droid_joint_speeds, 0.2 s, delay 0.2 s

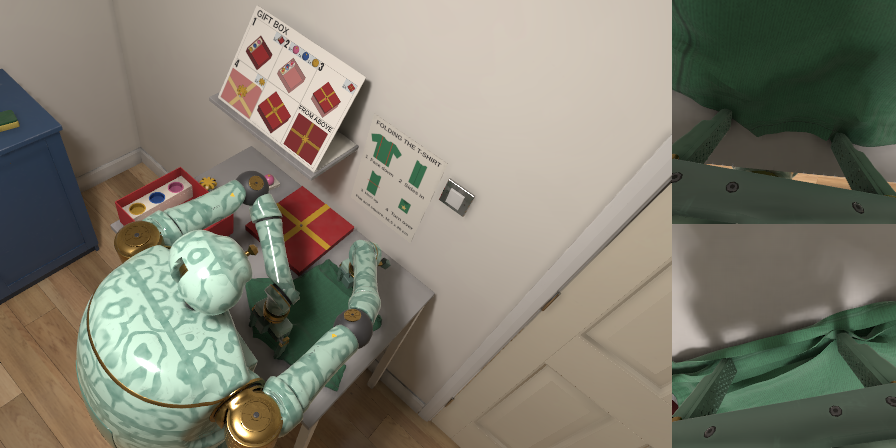R joints 98 -6 -112 42 128 -86 75, 615 0 797, 1 0 -100, -7 -100 0, 110. L joints 107 10 -118 119 -107 71 -92, 307 17 796, -20 -1 -98, 6 -100 0, 109. Torso joints 241. Base. Camera -83 -467 2097, 49 42 -77, 78 -60 16

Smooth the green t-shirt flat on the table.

[0.00, 0.00, 0.00, 0.00, 0.00, 0.00, 0.00, 0.00, -0.01, -0.02, 0.00, 0.08, -0.06, -0.01, 0.12, 0.01, 0.000, 0.000, 0.000, 0.00]
